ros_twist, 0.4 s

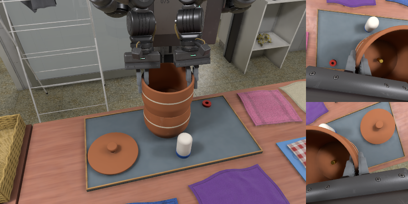R 471 -172 1083, 36 -1 -93, 4 -100 3, 9. L 467 -5 1085, 33 6 -94, 4 -100 -5, 9. Base. Camera 1073 -184 1572, -74 6 -67, 8 100 0

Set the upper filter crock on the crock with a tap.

right_twist: {linear: {x: 0.000, y: 0.000, z: -0.002}, angular: {x: 0.01, y: 0.00, z: 0.01}}
right_gripper: {position: 0.034}
left_twist: {linear: {x: 0.001, y: 0.002, z: -0.006}, angular: {x: 0.01, y: 0.00, z: 0.00}}
left_gripper: {position: 0.032}
cmd_vel: {linear: {x: 0.000, y: 0.000}, angular: {z: 0.000}}
